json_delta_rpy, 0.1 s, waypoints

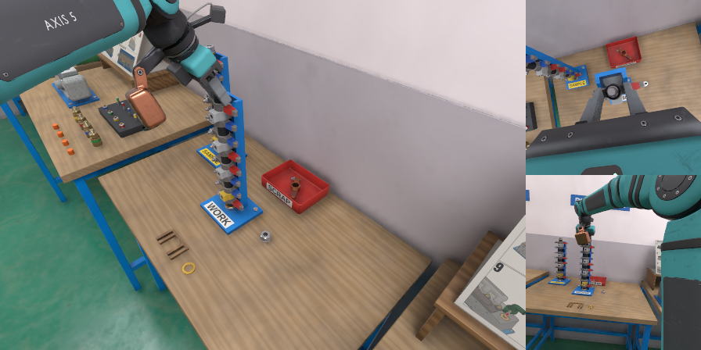R 656 447 358, 50 5 -87, 10 -100 0, 38. Base. Camera 406 -83 633, 43 63 -65, 82 -57 0

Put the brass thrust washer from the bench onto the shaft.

{"arm": {"position": {"x": -19.0, "y": -1.2, "z": 9.1}, "rotation": {"roll": -0.3, "pitch": 0.1, "yaw": -0.2}}}
